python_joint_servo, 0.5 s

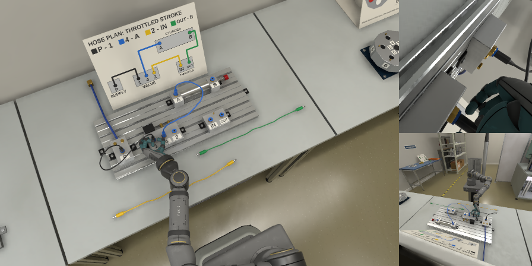R joints -77 98 -75 100 9 -34 4, 641 155 919, 84 -46 -27, 48 88 1, 15, tips 13 21 90, 14 59 91, 6 37 58. Torso joints 581. Camera 191 247 2048, 32 -21 -92, -44 -90 4
arm.servo_j([-1.353, 1.704, -1.303, 1.752, 0.159, -0.585, 0.064])
arm.gripper.move(0.015)
arm.move_thumb(0.013, 0.021, 0.090)
arm.move_index(0.014, 0.059, 0.091)
arm.move_middle(0.006, 0.037, 0.058)
torso.move(0.581)

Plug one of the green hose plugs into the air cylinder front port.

arm.servo_j([-1.478, 1.685, -1.284, 1.868, 0.177, -0.577, 0.062])
arm.gripper.move(0.014)
arm.move_index(0.014, 0.058, 0.092)
arm.move_middle(0.006, 0.037, 0.061)
